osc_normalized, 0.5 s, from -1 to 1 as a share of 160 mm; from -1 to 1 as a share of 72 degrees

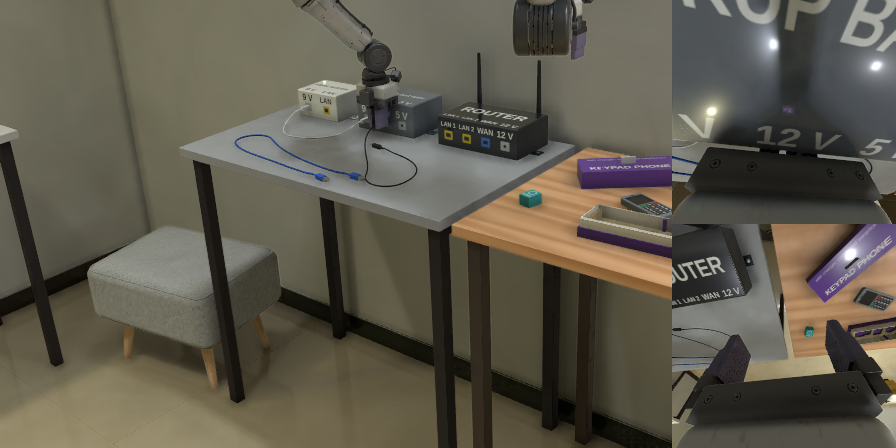R 275 -115 268, 0 0 -100, 0 -100 0, 94. L 260 379 37, 0 0 -100, -1 -100 0, 10. Base. Camera -1382 -1096 741, 64 65 -40, 68 -73 -8

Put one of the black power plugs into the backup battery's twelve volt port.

[0.000, 0.000, 0.000, 0.000, 0.000, 0.000, -1.00, 0.018, 0.001, 0.000, 0.001, -0.004, 0.001, 0.31, 0.000, 0.000, 0.000]
